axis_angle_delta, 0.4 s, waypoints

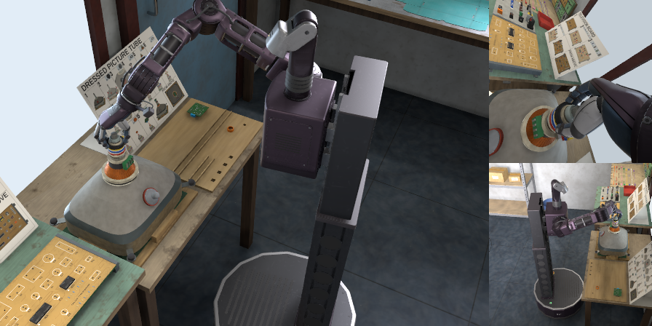R 515 115 1012, 0 1 -100, 81 59 1, 41, tips 13 11 104, 19 63 106, 4 66 105, -11 61 102, -23 60 92. Base. Camera -118 1130 2067, 18 -69 -70, -96 -28 3

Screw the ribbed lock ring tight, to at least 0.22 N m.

position: 0.1 -0.3 0.1; rotation: -0.45 0.10 0.89 1.2; gripper: 6.3; thumb: -0.1 -1.1 0.0; index: -0.1 1.4 0.0; middle: 0.0 1.1 0.0; ring: 0.0 1.5 0.0; little: 0.0 1.5 0.0
base: 0.0 0.0 0.0
